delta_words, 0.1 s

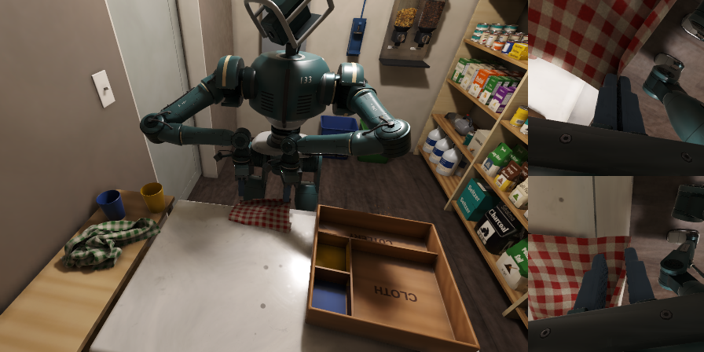R -73 651 755, -3 99 -17, -11 16 98, 20. L 95 651 722, -3 99 -16, -10 16 98, 2. Base. Camera 1535, 1 61 79, 100 -2 0

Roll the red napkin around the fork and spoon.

R near 1 tipaway 0 L near 1 open 17
